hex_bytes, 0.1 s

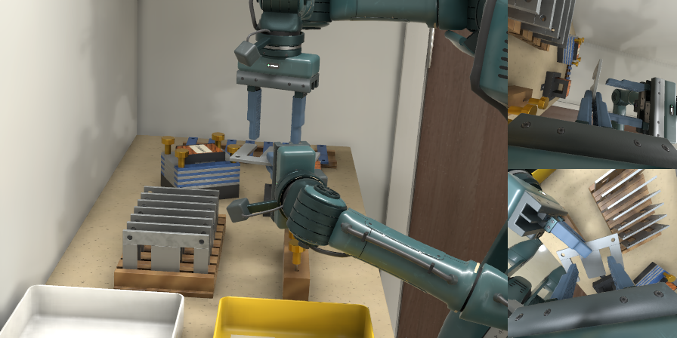R 48 349 1201, 1 100 1, -94 0 35, 53. L 49 386 1176, -23 0 97, -1 -100 0, 5. Base. Camera 553, 2 32 95, 100 -5 0

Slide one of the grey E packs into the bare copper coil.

8017FB8118018067E58C8800800800800800800FFB800800800
